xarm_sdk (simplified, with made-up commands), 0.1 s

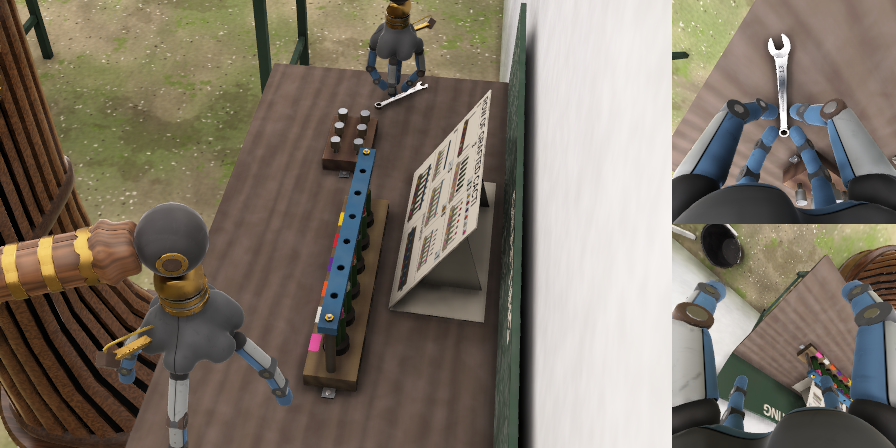R 558 -593 381, 0 0 -100, 0 100 0, 195, tips 0 -110 179, 109 0 179, 0 109 179, -109 0 179. L 684 585 51, -1 -1 -100, 100 -2 -1, 31, tips 0 26 179, 25 0 179, 0 -25 179, -26 0 179. Base. Camera 858 -1196 1328, -13 69 -71, 99 17 -2
right.set_servo_cartesian([557.5, -593.0, 380.6, 179.9, -0.1, 180.0])
right.set_gripper_position(850)
right.move_thumb(0.0, -109.6, 178.9)
right.move_index(109.4, 0.0, 179.0)
right.move_middle(0.0, 109.4, 179.0)
right.move_ring(-109.4, 0.0, 179.0)
left.set_servo_cartesian([683.7, 584.7, 50.8, -179.7, 0.4, 89.1])
left.set_gripper_position(137)
left.move_thumb(0.0, 25.6, 179.1)
left.move_index(25.3, -0.1, 178.6)
left.move_middle(-0.1, -25.5, 178.6)
left.move_ring(-25.7, -0.4, 178.8)
base.move(0.0, 0.0, 0.0)

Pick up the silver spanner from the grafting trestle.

right.set_servo_cartesian([557.5, -593.1, 380.6, 179.9, 0.0, 180.0])
left.set_servo_cartesian([683.8, 589.1, 45.6, -179.7, 0.1, 91.0])
left.set_gripper_position(139)
left.move_thumb(0.0, 25.3, 178.3)
left.move_index(24.8, -0.1, 178.1)
left.move_middle(0.0, -25.8, 178.7)
left.move_ring(-26.0, -0.4, 179.0)
